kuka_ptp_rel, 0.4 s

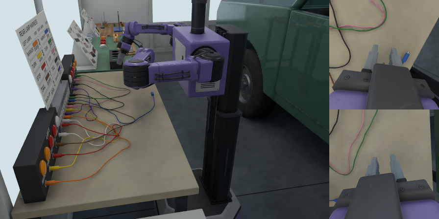R joints 102 110 85 136 -73 -89 53, 399 -412 119, 42 0 -91, -1 -100 0, 30. L joints 93 15 83 122 -91 -70 60, 319 -133 72, 15 -48 -87, -95 -30 0, 30. Torso joints 717. Base. Camera 433 1210 626, -17 -87 -46, -98 19 0

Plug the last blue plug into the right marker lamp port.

R: PTP_REL {A1 0.03, A2 -0.03, A3 0.10, A4 -0.02, A5 0.14, A6 -0.12, A7 0.04}
L: PTP_REL {A1 -1.83, A2 -3.06, A3 -0.26, A4 2.64, A5 1.05, A6 1.09, A7 -7.74}
